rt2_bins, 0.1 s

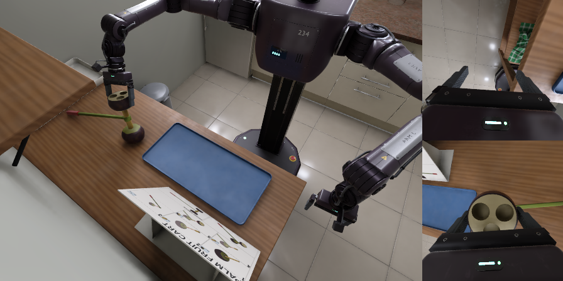R 530 -539 196, 47 22 -86, 16 -97 -17, 103. L 519 341 61, 0 0 -100, 0 -100 0, 110. Base. Camera 927 151 881, -49 -31 -82, -50 86 -3

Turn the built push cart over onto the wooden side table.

0 116 126 124 128 130 133 40 128 128 128 128 128 128 0 128 128 128
